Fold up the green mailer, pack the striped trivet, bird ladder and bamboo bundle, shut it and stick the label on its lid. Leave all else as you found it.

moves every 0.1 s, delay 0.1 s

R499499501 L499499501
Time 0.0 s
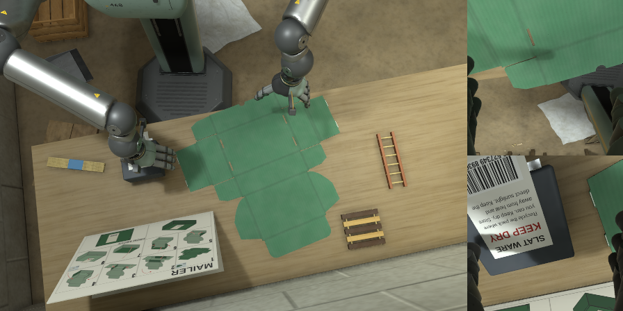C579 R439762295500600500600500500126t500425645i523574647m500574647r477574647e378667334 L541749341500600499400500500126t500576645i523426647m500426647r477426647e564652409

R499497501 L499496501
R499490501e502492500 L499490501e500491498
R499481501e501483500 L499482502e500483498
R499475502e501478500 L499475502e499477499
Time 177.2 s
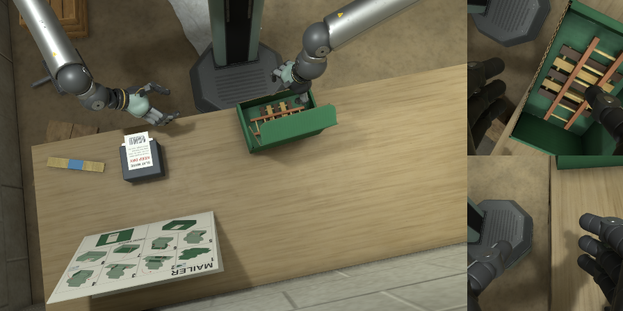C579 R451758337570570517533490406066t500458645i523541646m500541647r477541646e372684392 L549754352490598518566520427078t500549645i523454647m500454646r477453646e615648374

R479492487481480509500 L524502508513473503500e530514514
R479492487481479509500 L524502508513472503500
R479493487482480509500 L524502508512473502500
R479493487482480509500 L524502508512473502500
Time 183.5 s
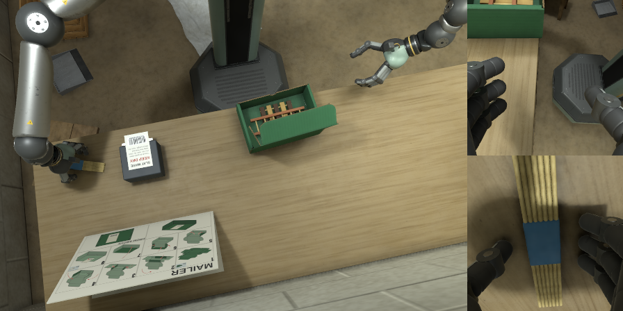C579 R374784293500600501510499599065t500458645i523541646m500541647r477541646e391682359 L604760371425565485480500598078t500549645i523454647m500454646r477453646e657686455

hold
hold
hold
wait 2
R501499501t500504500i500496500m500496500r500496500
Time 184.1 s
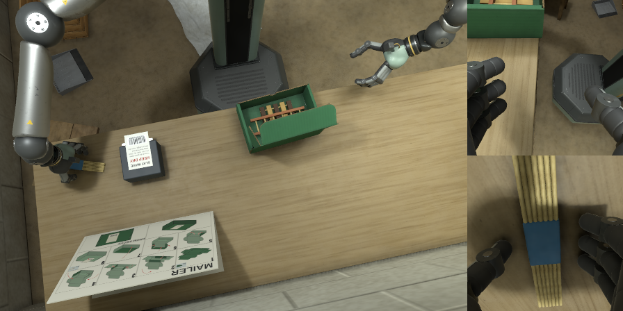C579 R374784293500600502510498599066t500458645i523541646m500541647r477541646e391682358 L604760371425565485480500598078t500549645i523454647m500454646r477453646e657686455

Rt500507500i500493500m500493500r500493500
Rt500511500i500490500m500490500r500490500
Rt500512500i500489500m500489500r500489500
Rt500512500i500488500m500488500r500488500
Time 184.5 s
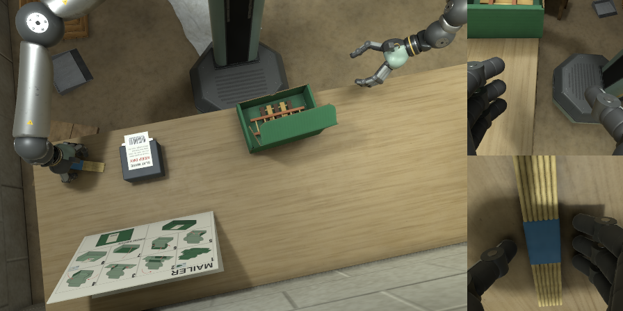C579 R374784293500600502510498599048t500466645i523531646m500532647r477532647e391682358 L604760371425565485480500598078t500549645i523454647m500454646r477453646e657686455

Rt500512500i500488500m500488500r500488500
Rt500512500i500488500m500488500r500488500
Rt500512500i500490500m500492500r500489500
Rt500501500i500499500m500499500r500499500
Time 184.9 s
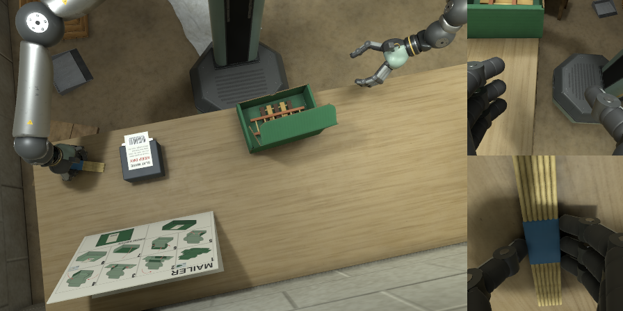C579 R374784293500600502510498599028t500475646i523520647m500521648r477521647e391682359 L604760371425565485480500598078t500549645i523454647m500454646r477453646e657686455

Rt500508497i500498498m500496498r500497498
Rt500515494i500494497m500493497r500494497
Rt500519493i500491497m500491497r500491497
Rt500518493m500491497r500491497
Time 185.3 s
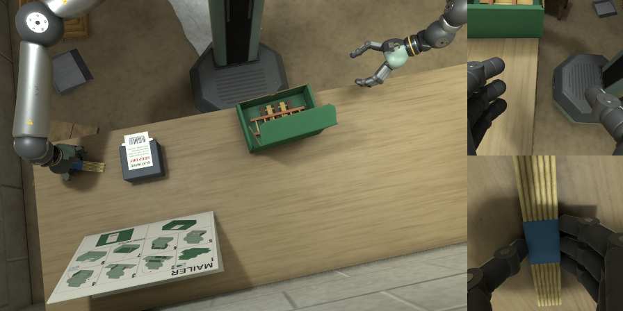C579 R374784293500600502510498599027t500476645i523521646m500521647r477521647e391682359 L604760371425565485480500598078t500549645i523454647m500454646r477453646e657686455

Rt500518493i500490497m500490497r500490497e501505499
Le500500498
hold
hold
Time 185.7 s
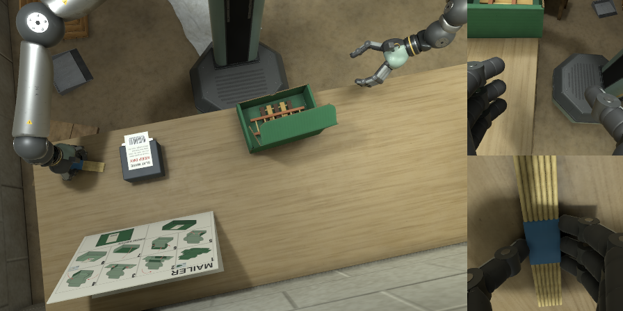C579 R374784293500600502510498599027t500476645i523521646m500521647r477521647e391683359 L604759371425565485480500598078t500549645i523454647m500454646r477453646e657686455

hold
hold
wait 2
R500493501
R500484501
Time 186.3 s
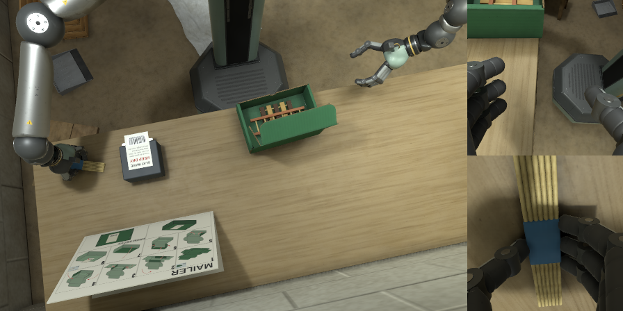C579 R374783293500600502510498599027t500476645i523521646m500521647r477521647e391682359 L604760371425565485480500598078t500549645i523454647m500454646r477453646e657686455

R500473501
R501462502
R505452503
R513447505
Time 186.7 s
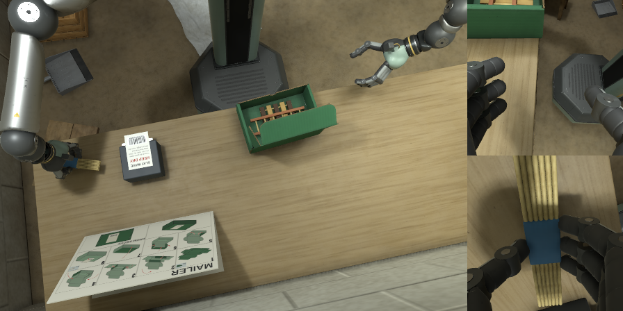C579 R374768294500600501510499599027t500476645i523521646m500521647r477521647e389676362 L604760371425565485480500598078t500549645i523454647m500454646r477453646e657686455

R530459511500498500500
R547475516500497500500
R557488520500497500500
R560495520500497500500
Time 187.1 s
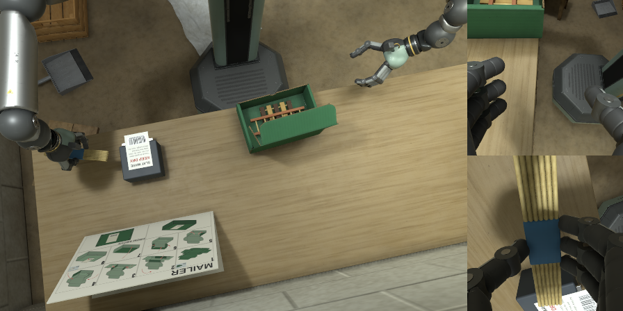C579 R392756300500600501507499600027t500476645i523521646m500521647r477521647e383672370 L604760371425565485480500598078t500549645i523454647m500454646r477453646e657686455

R560499520500497499500
R560500520501497499500e501495499
R560501521501497499500e506494492
R560500521500497499500e509494488
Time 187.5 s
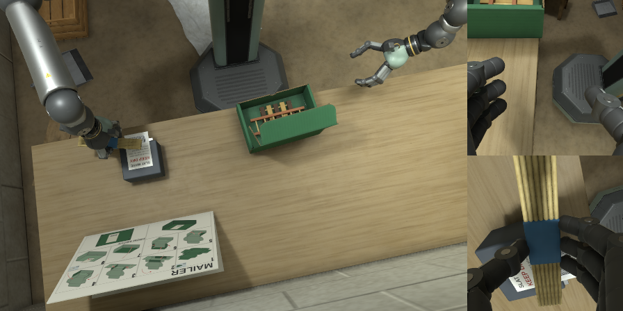C579 R418755308499600501503499600027t500476645i523521646m500521647r477521647e383670370 L604760371425565485480500598078t500549645i523454647m500454646r477453646e657686455

R560500521500497499500e512491485
R561499520500497499500e516486481
R560500520500497499500e520484478
R560500521501497499500e525485474
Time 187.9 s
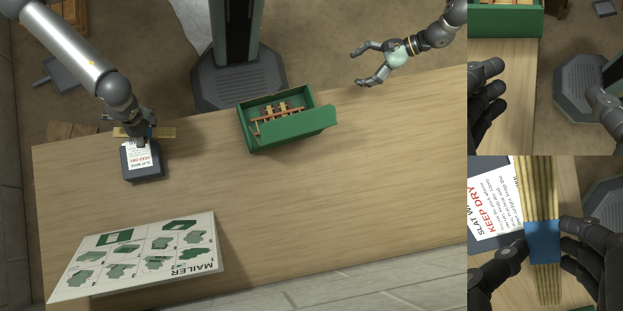C579 R444755317499600500498500600027t500476645i523521646m500521647r477521647e390665363 L604760371425565485480500598078t500549645i523454647m500454646r477453646e657686455

R559500520501497499500e529488472
R560500520500496499500e534489470
R560499519500496499500e538490470
R559498518500496499500e544492470
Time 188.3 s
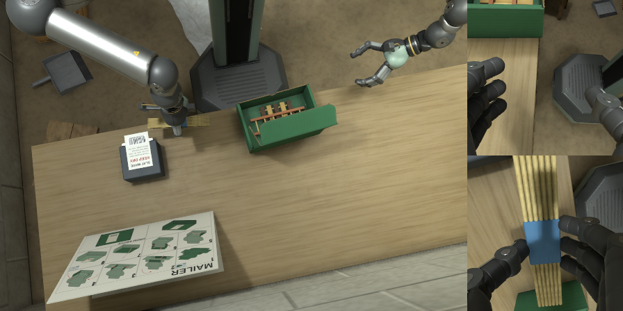C579 R469755326500600500493500600027t500476645i523521646m500521647r477521647e405660350 L604760371425565485480500598078t500549645i523454647m500454646r477453646e657686455

R559499517500495499500e547492472
R561499516500494499500e552493473
R560498514500493499500e555494477
R559497513500493499500
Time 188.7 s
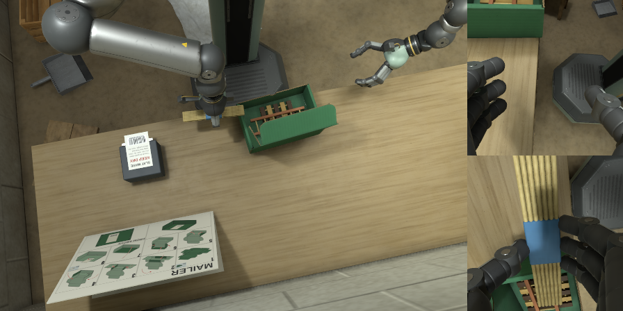C579 R496755333500600501484499599027t500476645i523521646m500521647r477521647e428656339 L604760371425565485480500598078t500549645i523454647m500454646r477453646e657686455

R559497512499493499500
R558498512499493499500
R548498511500494499500
R535498508500496500500e537498498
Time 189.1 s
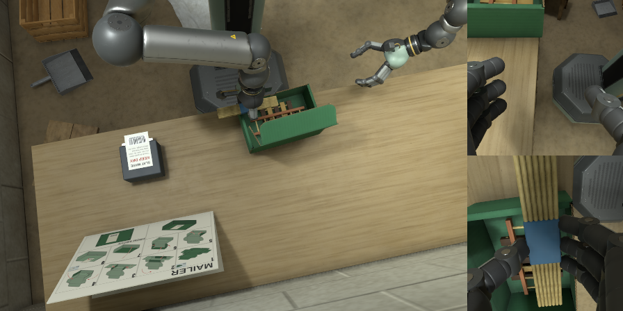C579 R520754338500600500474500597027t500476645i523521646m500521647r477521647e451656334 L604760371425564485480500598078t500549645i523454647m500454646r477453646e657686455

R518498504e521497500
R504499502500499499500
hold
hold
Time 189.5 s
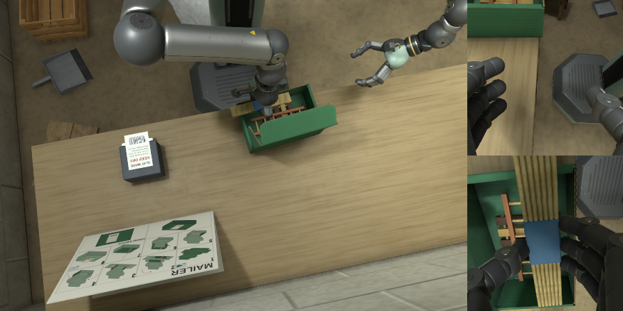C579 R525754339500600500472500596027t500476645i523521646m500521647r477521647e456655335 L604760371425565485480500598078t500549645i523454647m500454646r477453646e657686455

hold
hold
hold
hold
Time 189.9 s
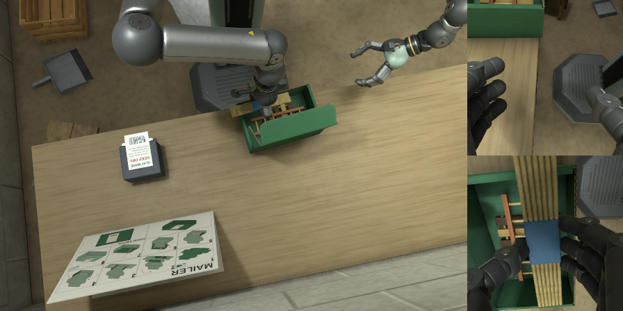C579 R525754339500600500472500596027t500476645i523521646m500521647r477521647e456655335 L604760371425564485480500598078t500549645i523454647m500454646r477453646e657686455

hold
R498499500 B500501500
B499509500
B496522500
B494533500
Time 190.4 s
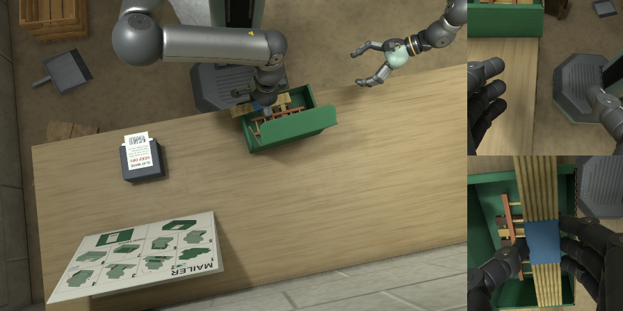C579 R526754340501600500472500596027t500476645i523521646m500521647r477521647e460655336 L605759371425565485480500598078t500549645i523454647m500454646r477453646e661686456

B494535501
B496527501
B498513500
hold
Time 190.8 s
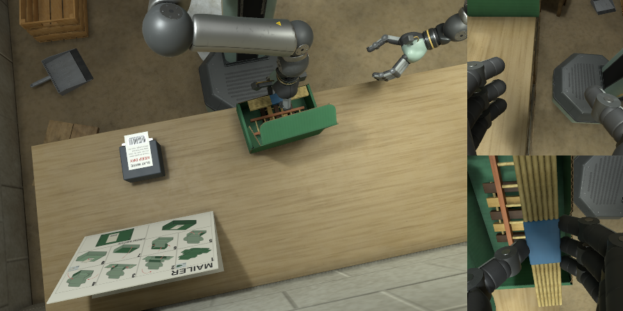C579 R542754346499600500472500596027t500476645i523521646m500521647r477521647e471655340 L621760378425564484480500598078t500549645i523454647m500454646r477453646e672686461

hold
hold
hold
hold
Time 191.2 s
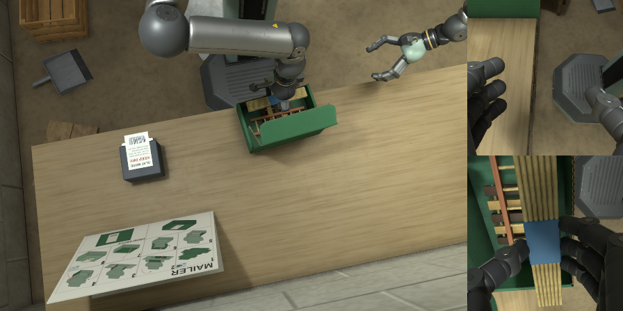C579 R538754344501600500473500596027t500476645i523521646m500521647r477521647e470655340 L617759376425565485480500598078t500549645i523454647m500454646r477453646e671686460

hold
hold
hold
hold
